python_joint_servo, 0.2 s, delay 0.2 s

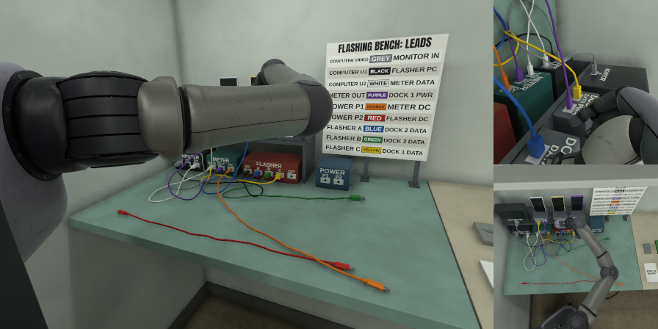R joints 74 76 118 78 -75 -53 -79, 586 -410 206, 55 -28 -79, 47 88 2, 23, tips 12 15 106, 12 66 107, 5 37 62, -8 34 55. Torso joints 740. Base. Camera -268 -265 362, 94 -14 -33, -16 -99 -5
arm.servo_j([1.285, 1.319, 2.062, 1.357, -1.304, -0.934, -1.384])
arm.gripper.move(0.023)
arm.move_thumb(0.012, 0.015, 0.106)
arm.move_index(0.012, 0.066, 0.107)
arm.move_middle(0.005, 0.037, 0.062)
arm.move_ring(-0.008, 0.034, 0.055)
torso.move(0.740)
base.move(0.000, 0.000, 0.000)

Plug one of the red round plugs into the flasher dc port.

arm.gripper.move(0.061)
arm.move_thumb(0.013, -0.011, 0.103)
arm.move_index(0.013, 0.089, 0.104)
arm.move_middle(0.005, 0.037, 0.063)
arm.move_ring(-0.008, 0.033, 0.055)
